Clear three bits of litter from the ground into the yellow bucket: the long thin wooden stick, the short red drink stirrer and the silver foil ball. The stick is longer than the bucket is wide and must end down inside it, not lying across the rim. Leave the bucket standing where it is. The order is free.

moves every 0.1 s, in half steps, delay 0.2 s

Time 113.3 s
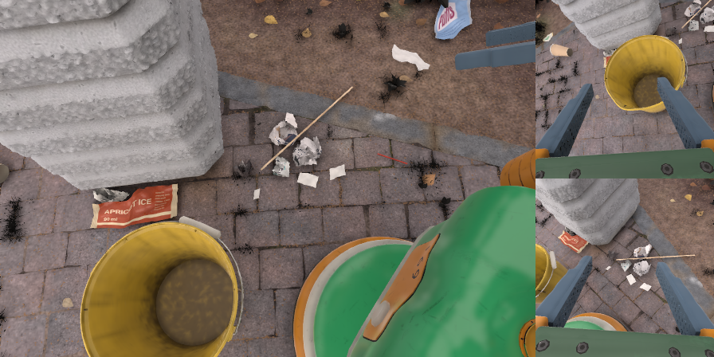C568 R558574324437566541571527565080e627575291 L457580212471563572595529513080e508579155

hold
R500504500 L500504500
R500514500e500514500 L500514500e500514500
R500528500e500526500 L500526500e497526500
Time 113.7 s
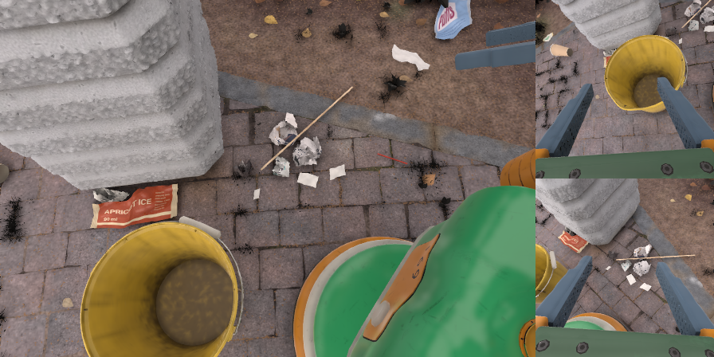C568 R558574324437566541571527565080e627575291 L457581212471563572595529513080e508579155

R499540501e500538500 L499540501e500538500
R500550503e500548500 L499550501e504544499
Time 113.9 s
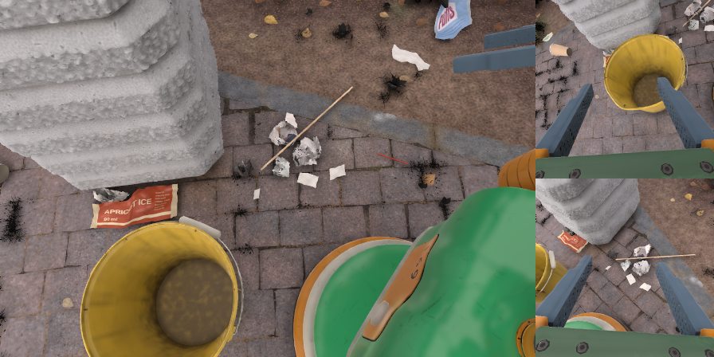C568 R559576323437566541571527565080e627576291 L457583212471563572595529513080e508580155

R501556501e501554499 L501556501e507548499
R500550500e501550499 L501550501e503548500
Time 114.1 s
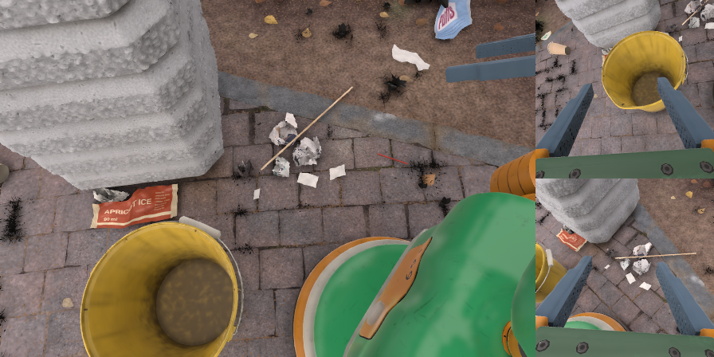C568 R558581324437566541571527565080e627580291 L457587212471563572595529513080e508584155

R500540500e500540500 L500540500e500540500
R500540500e500538500 L500538500e500538500
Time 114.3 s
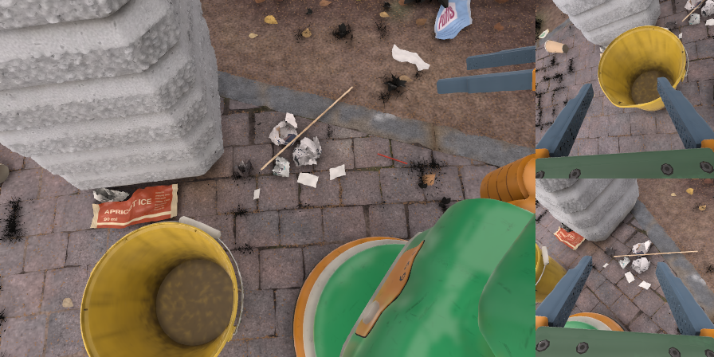C568 R559586324437566541571527565080e627586291 L457593212471563572595529513080e509589155

R500540500e500538500 L500538500e497538500
R500542500e500540500 L500542500e497542500
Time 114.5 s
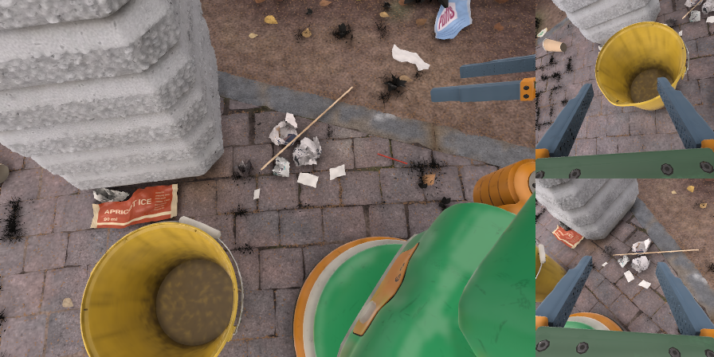C568 R559590324437566541571527565080e627590291 L457597212471563572595529513080e509593155

R500546500e500544500 L500546500e500546500
R499544501e500544500 L500544500e500544500
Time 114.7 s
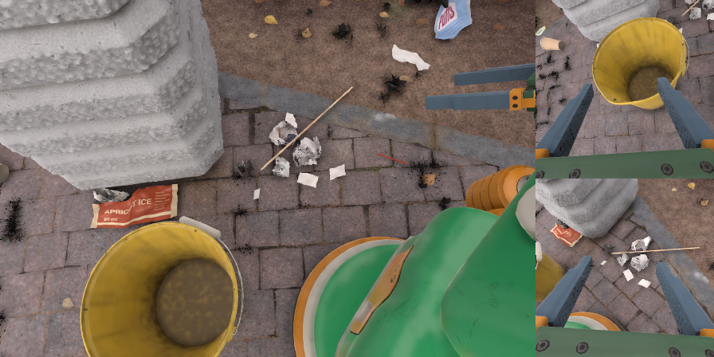C568 R558595324437566541571527565080e627594291 L457601212471563572595529513080e509598155

R499544501e500544500 L499544501e500544500
R500546500e500546500 L499546501e500546500
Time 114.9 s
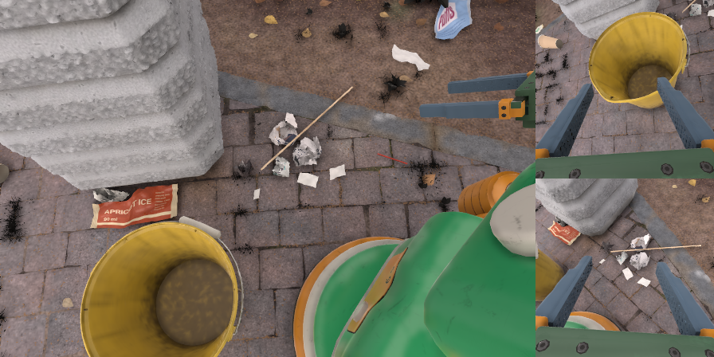C568 R558600323437566541571527565080e627599290 L457607212471563572595529513080e509603155

R500546500e500546500 L500544500e497546500
R501538501e500538503 L500536500e494542500
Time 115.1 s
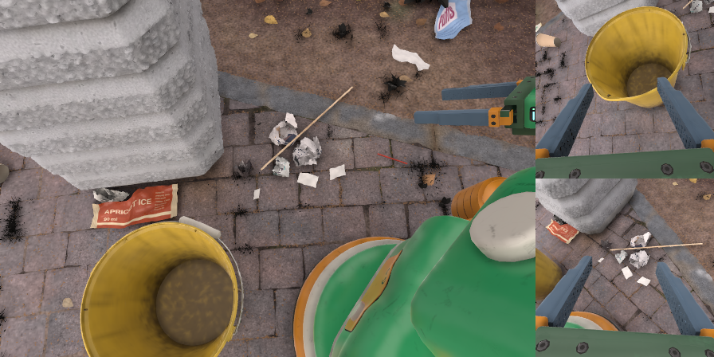C568 R558604324437566541571527565080e627604291 L457611212471563572595529513080e509607155

R501526501e499526504 L501526501e493532501
R500512500 Le497516500
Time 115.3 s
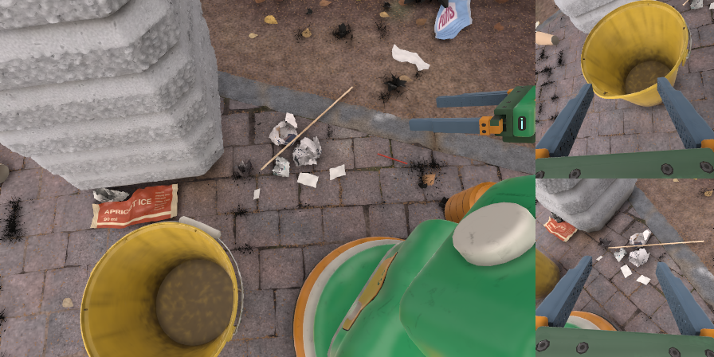C568 R558610324437566541571527565080e627611291 L457616212471563572595529513080e509614155

L500504500
hold
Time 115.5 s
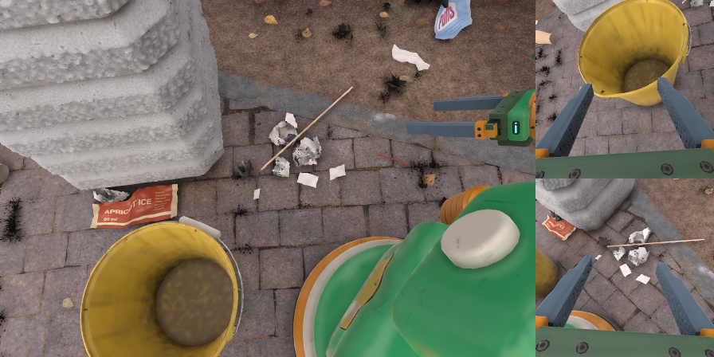C568 R559611324437566541571527565080e627612291 L457618212471563572595529513080e508616155

hold
hold
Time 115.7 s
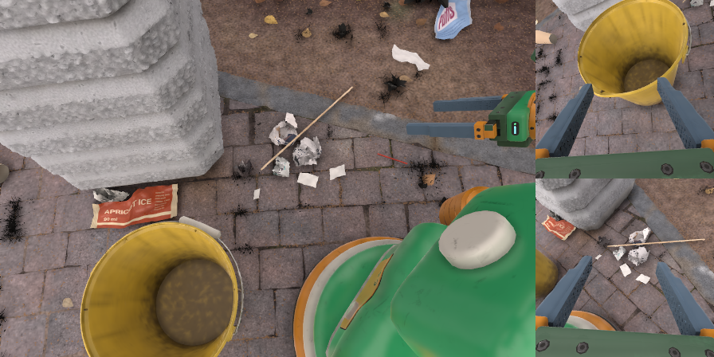C568 R558611324437566541571527565080e627612291 L457618212471563572595529513080e508616155

R500506506504490493500
R503510511510480484500
R506522520513470476500
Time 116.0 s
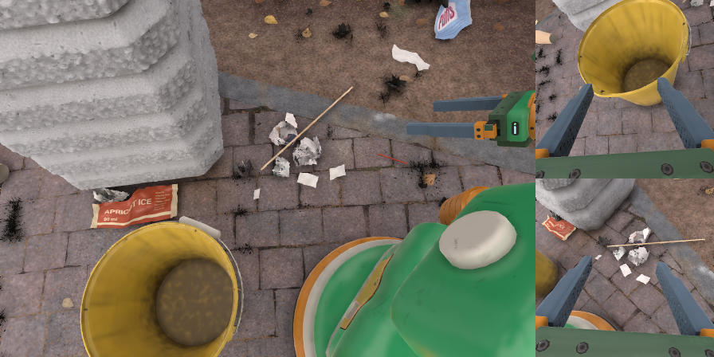C568 R558611324437566541571527565080e627612291 L457618212471563572595529513080e508616155

R509536525516464470492
R510554533516464467500
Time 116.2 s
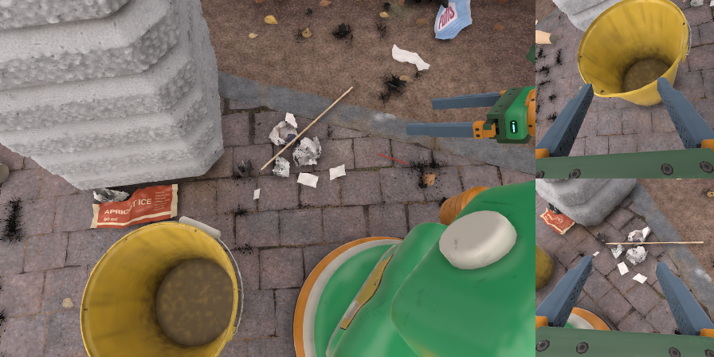C568 R559613325438569538566519573080e626612296 L457618212471563572595529513080e508616155

R511570537511468469492
R516588541506476472500
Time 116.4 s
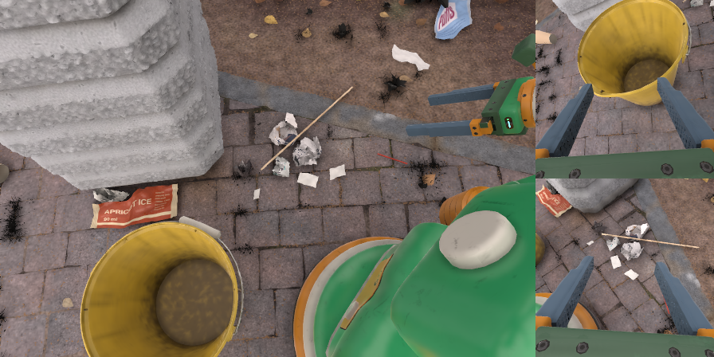C568 R559616327440572534559511580072e625613298 L457618212471563572595529513080e508616155

R517598542501486476493
R518602541497496483500
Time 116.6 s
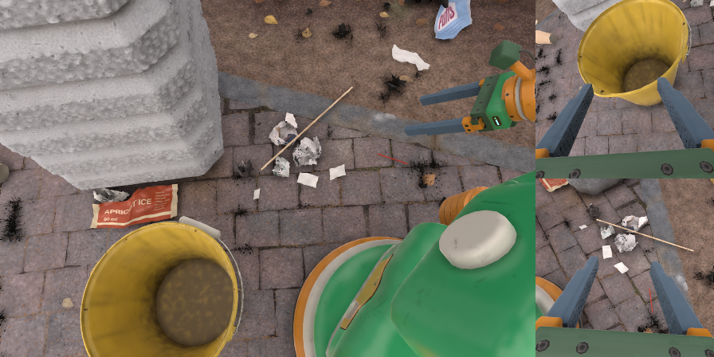C568 R560623331444577530549501587064e624615300 L457618212471563572595529513080e508616155

R518602541494502486492
R521600541493508490500
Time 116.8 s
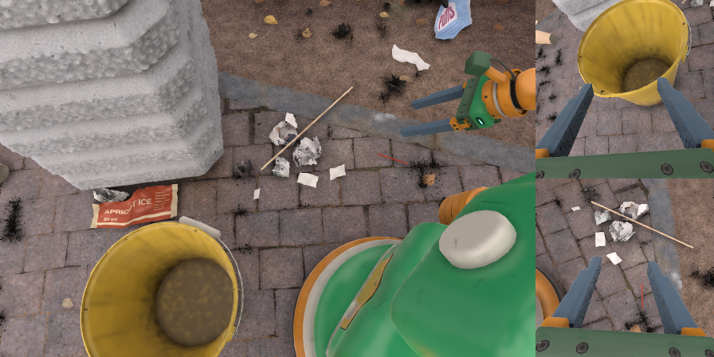C568 R562633336449582527543497590057e625618299 L457618212471563572595529513080e508616155

R523598542492512494493
R525596545490514499500
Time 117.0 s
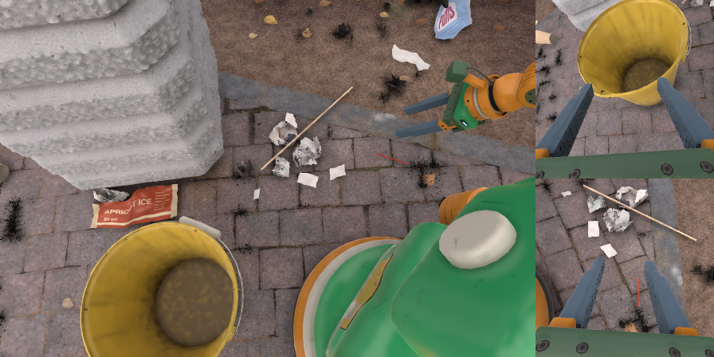C568 R564644340453585525543497590049e625619297 L457618212471563572595529513080e508616155

R527596547492514500494
R528598545493512501500e496518507
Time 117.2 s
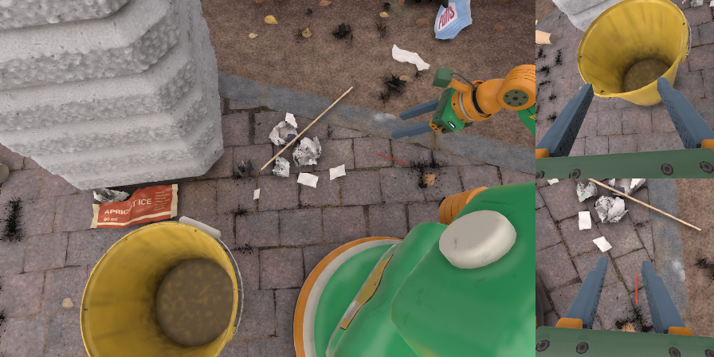C568 R567657345456587523547500588042e625621296 L457618212471563572595529513080e508616155

R528600540493512501500e493522513
R525602531494510497500e493522513
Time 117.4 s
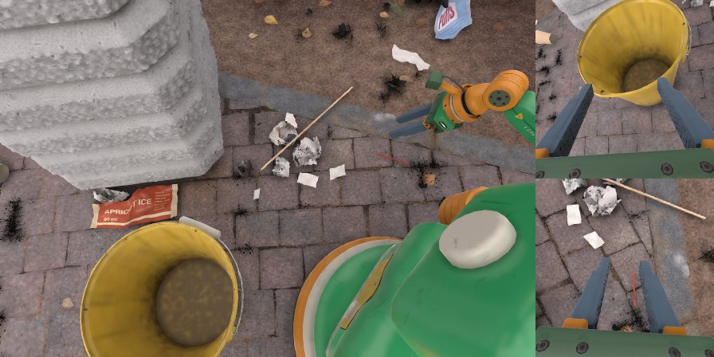C568 R569667350456587522550504586036e625622297 L457618212471563572595529513080e508616155

R524602521497506494500
R518598504500500489500
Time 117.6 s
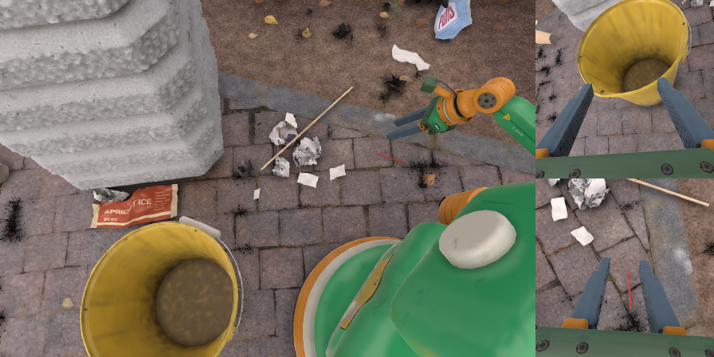C568 R572675353456587520552506585036e624624297 L457618212471563572595529513080e508616155

R514590492501498484500
R506568486504496484500
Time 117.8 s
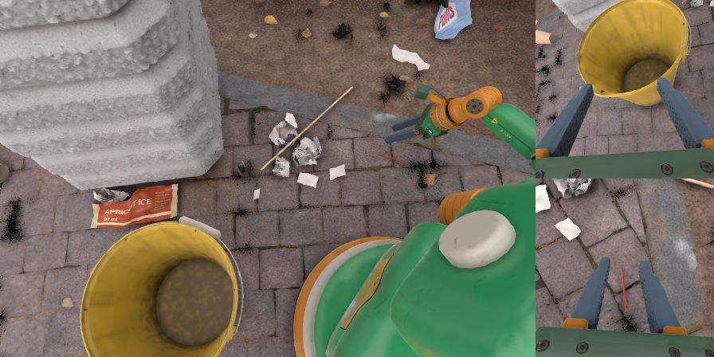C568 R574686355458588520554507584036e623626299 L457618212471563572595529513080e508616155

R503546486501496487500e496506507
R501524490501496493500
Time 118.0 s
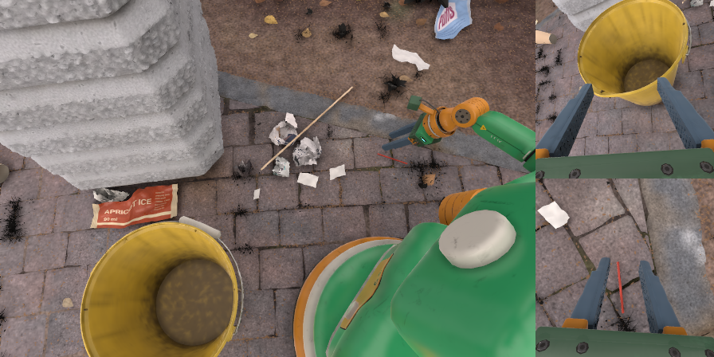C568 R576697354463591520553503585036e622626302 L457618212471563572595529513080e508616155

hold
hold
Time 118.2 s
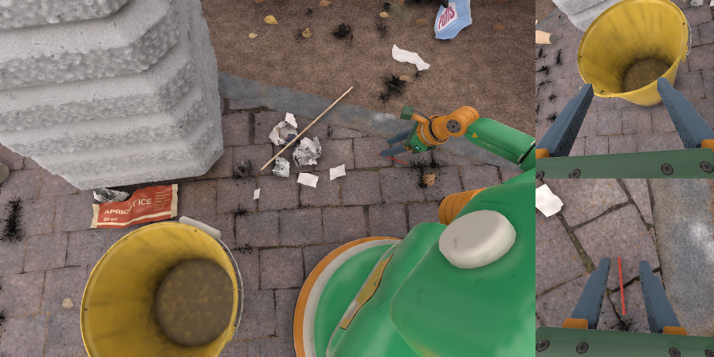C568 R576701353466592520551500586036e622627302 L457618212471563572595529513080e508616155

hold
R501502499
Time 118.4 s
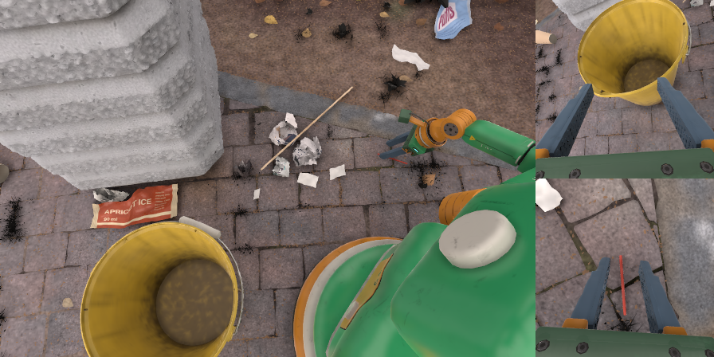C568 R576702352467592520551499586036e622627302 L457618212471563572595529513080e508616155

R501508499499498499500
R503510497
R504510499500496500500
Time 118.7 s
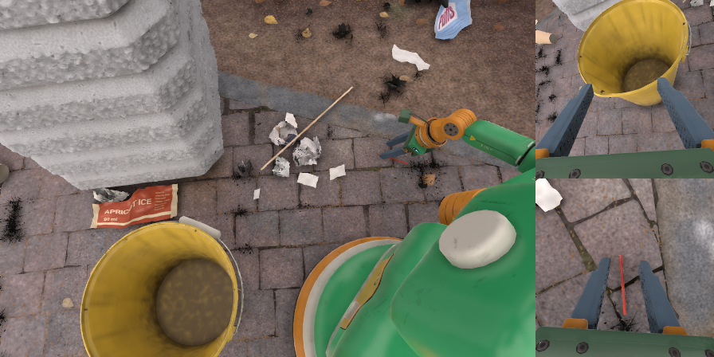C568 R576702352467592520551500586036e622627302 L457618212471563572595529513080e508616155

R504512499500496500500
R503512497500496500500
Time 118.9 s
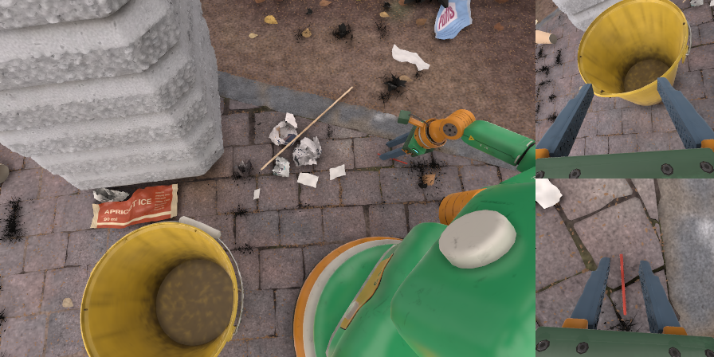C568 R576703352467592519550500587036e622627302 L457618212471563572595529513080e508616155

R503512497500496500500
R503510497
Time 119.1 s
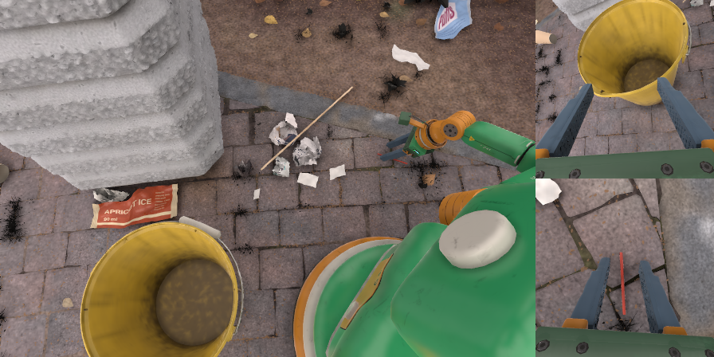C568 R577704352467592518548500588036e622627302 L457618212471563572595529513080e508616155

R501508499500498500500
R500506500
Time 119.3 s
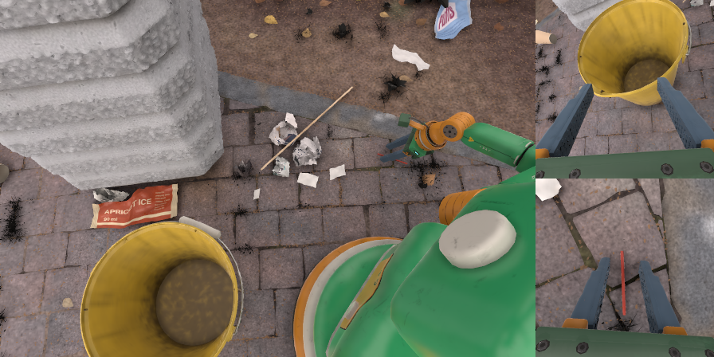C568 R577705351466592518547500588036e622628302 L457618212471563572595529513080e508616155

R500506500
R501506499
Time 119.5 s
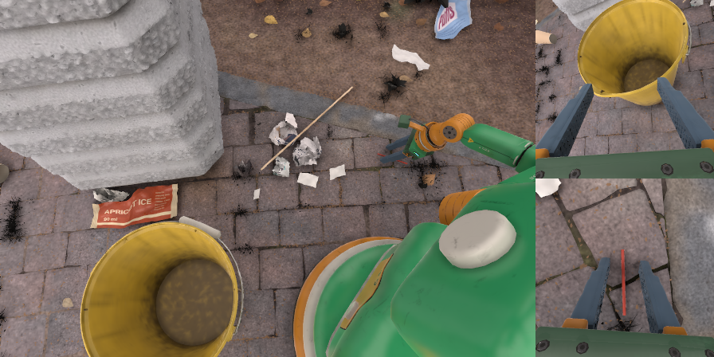C568 R577706351466592518546500589036e622628302 L457618212471563572595529513080e508616155

R500506500
R500504500
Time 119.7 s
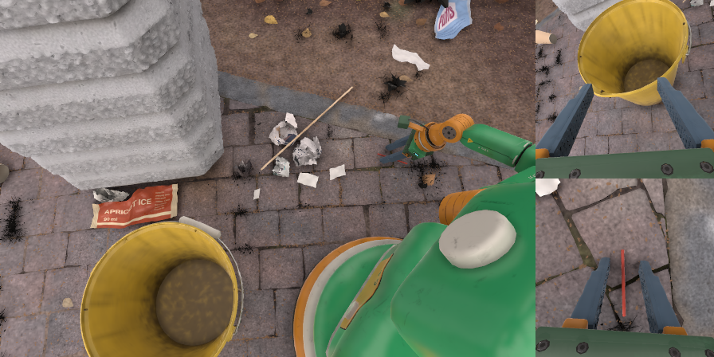C568 R577707351466592518546500589036e621628303 L457618212471563572595529513080e508616155

R500504500
R500506500
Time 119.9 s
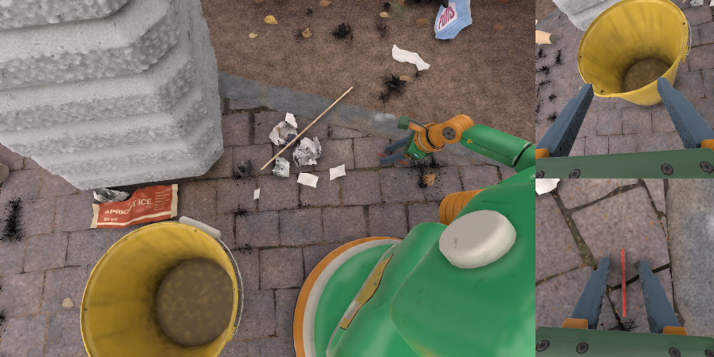C568 R577707351466592518546500589036e621628303 L457618212471563572595529513080e508616155

R500500500
hold
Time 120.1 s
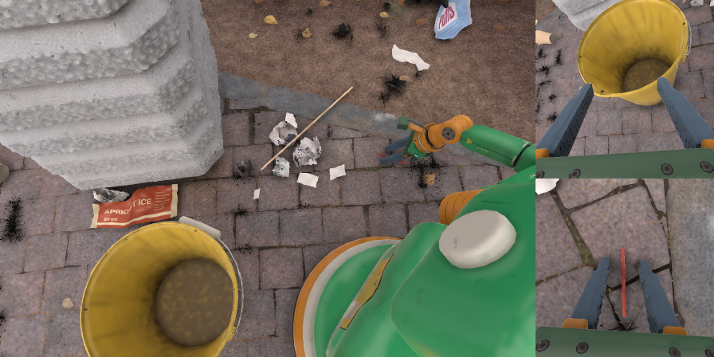C568 R577708351466592518546500589036e621628303 L457618212471563572595529513080e508616155

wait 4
R500500500500500500492
hold
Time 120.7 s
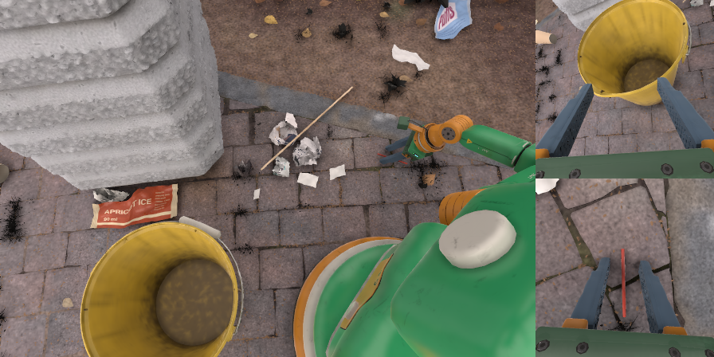C568 R577708351466592518546500589036e621628303 L457618212471563572595529513080e508616155

R500502500500500500492
hold
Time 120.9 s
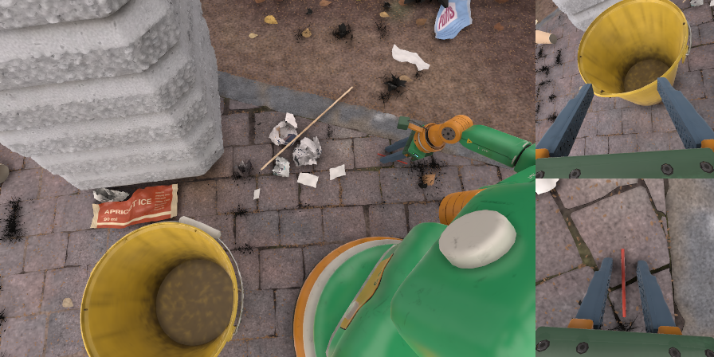C568 R577707351466592518546500589028e621628303 L457618212471563572595529513080e508616155

R500500500500500500492
hold
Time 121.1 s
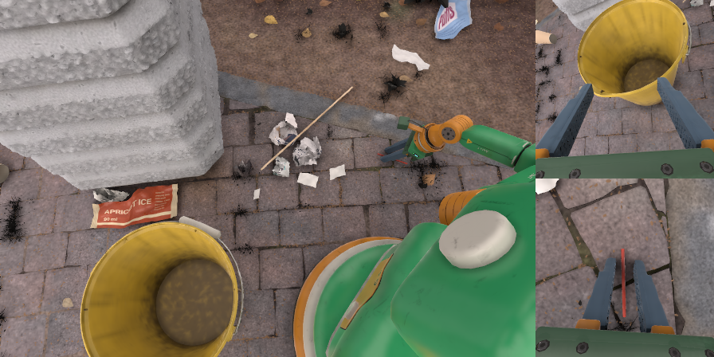C568 R577708351466592518546500589022e621628303 L457618212471563572595529513080e508616155

R500500500500500500494
hold
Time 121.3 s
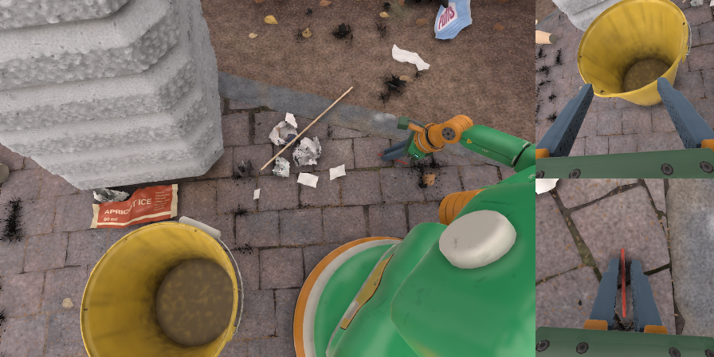C568 R577708351466592518546500589014e621628303 L457618212471563572595529513080e508616155

R500502500500500500497
hold
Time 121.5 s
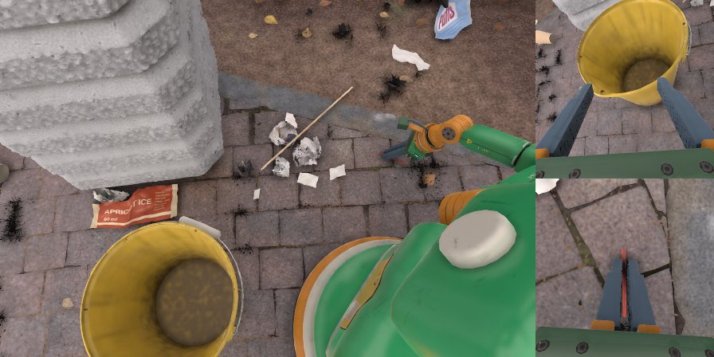C568 R577708351466592518546500589006e621628303 L457618212471563572595529513080e508616155

hold
R500492500
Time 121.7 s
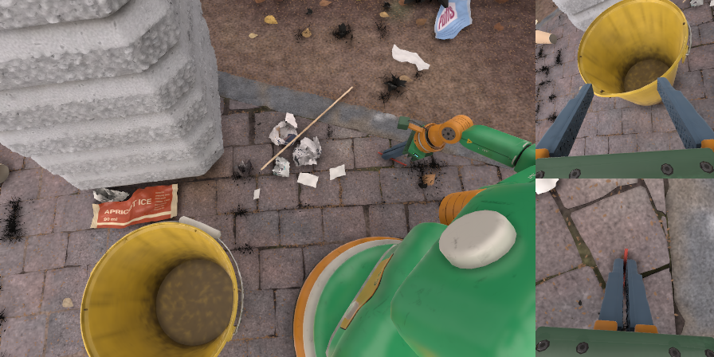C568 R577708351466592518546500589003e621628303 L457618212471563572595529513080e508616155

R499478499500500500497
R500460500
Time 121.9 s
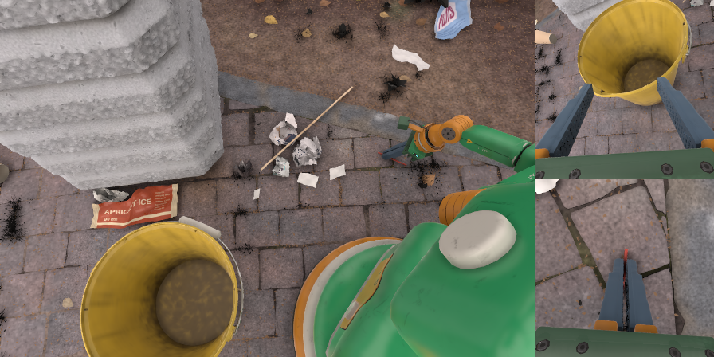C568 R577707351466592518546500589003e621628303 L457618212471563572595529513080e508616155

R500446500
R500448500
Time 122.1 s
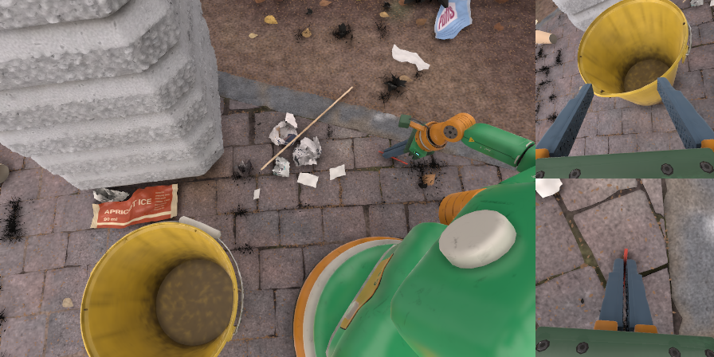C568 R577703351466592518546500589003e622626302 L457618212471563572595529513080e508616155

R500460500
R500476500e501498496
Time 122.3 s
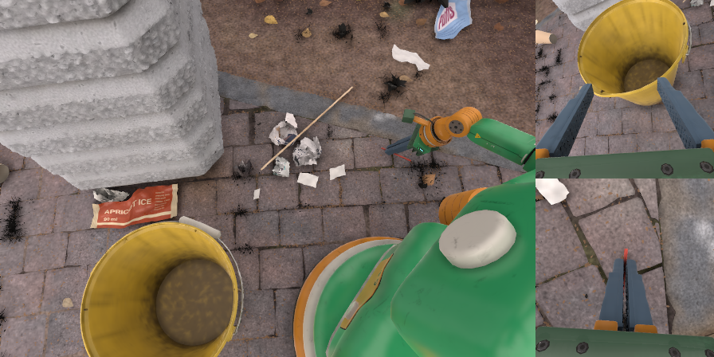C568 R577698351466592518546500589003e623625301 L457618212471563572595529513080e508616155

R500490500e500504497
hold
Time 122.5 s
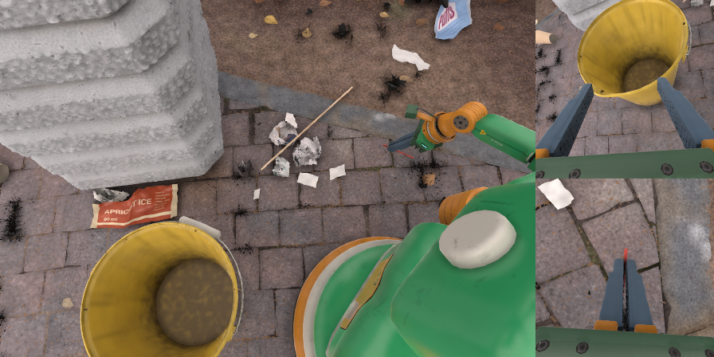C568 R577695351466592518546500589003e623624300 L457618212471563572595529513080e508616155

hold
R494478497499498499500
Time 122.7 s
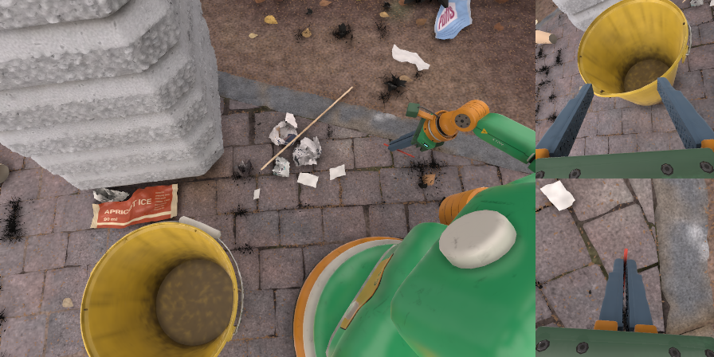C568 R577694351466592518546500589003e624624300 L457618212471563572595529513080e508616155

R484452493499494499500
R466432483500490500500
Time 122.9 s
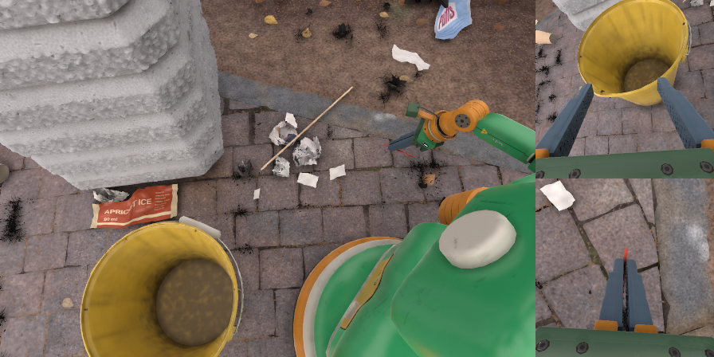C568 R577693351466592518546500589003e624624300 L457618212471563572595529513080e508616155

R450422473500488503500e500492503
R438420463500484503500e499498507
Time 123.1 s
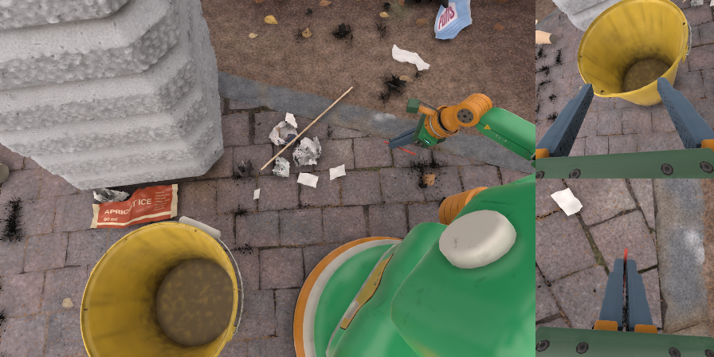C568 R574685350466593517543500590003e624621300 L457618212471563572595529513080e508616155

R429424458501482504500
R425430453501482504500
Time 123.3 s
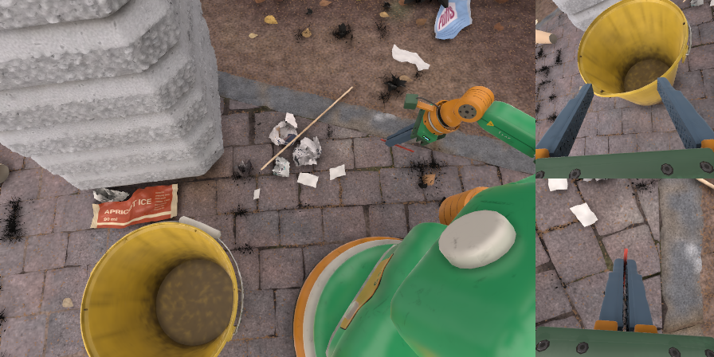C568 R569679347465593516540500592003e624621300 L457618212471563572595529513080e508616155

R422434451500480506500
R419436448500480506500
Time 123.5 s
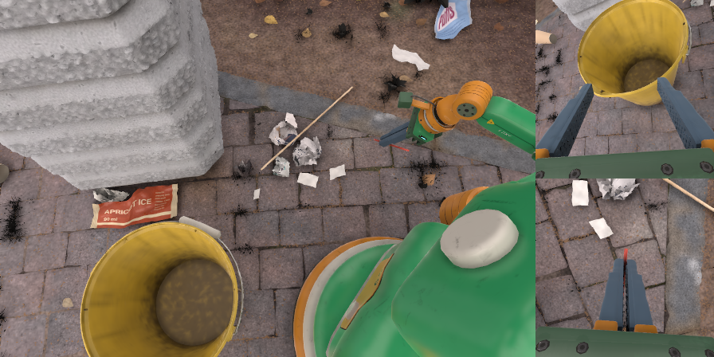C568 R562671343464592515534499594003e623620302 L457618212471563572595529513080e509616155

R418438446500480506500
R418442443501480507500
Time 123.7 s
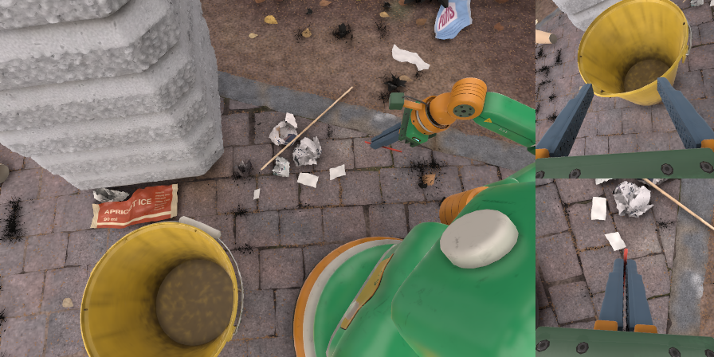C568 R553664337462592512528499596003e622619306 L457618212471563572595529513080e509616155

R418444443500480508500
R417444442500480508500
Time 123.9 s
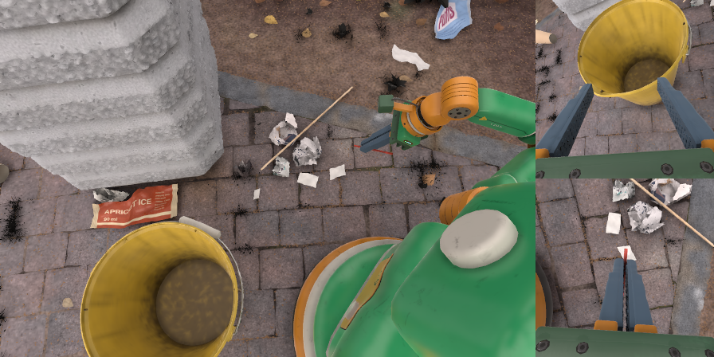C568 R543656330459591510520498598003e615616316 L457618212471563572595529513080e509616155

R414446442500480508500
R412448441500480508500
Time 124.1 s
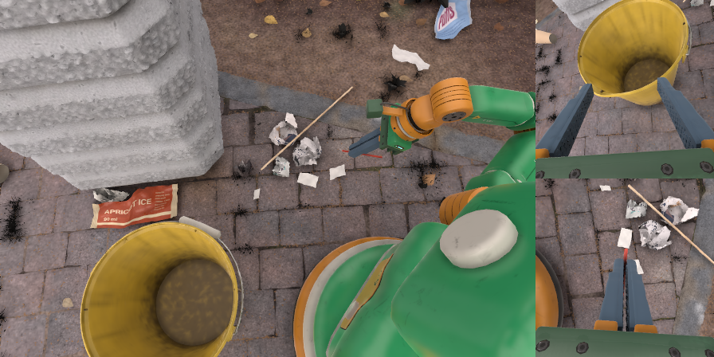C568 R537651326458590508515498599003e612615320 L457618212471563572595529513080e509616155

R414450439500480508500
R414450436500480511500e400458530
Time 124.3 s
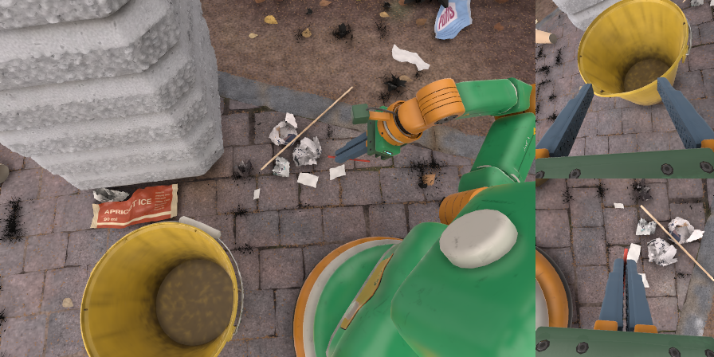C568 R525645318455589505506498600003e598609330 L457618212471563572595529513080e509616155

R414452436500480511500e405454516
R412454438500480511500
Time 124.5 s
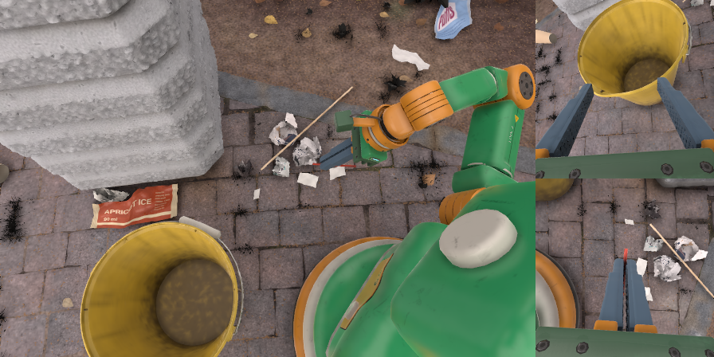C568 R519641314453588503501497600003e592607333 L457618212471563572595529513080e509616155

R412456435499480510500
R411458434499482513500
